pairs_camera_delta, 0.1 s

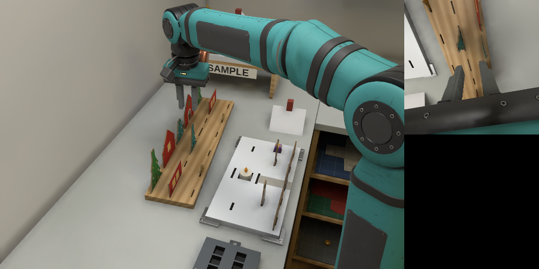R -38 -81 1003, 2 80 60, -96 -15 23, 26. Camera 1497, -1 -80 -60

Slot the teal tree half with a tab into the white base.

position x=-28 y=+16 z=+29 rotation rx=+0.1 ry=-0.7 rz=+0.0
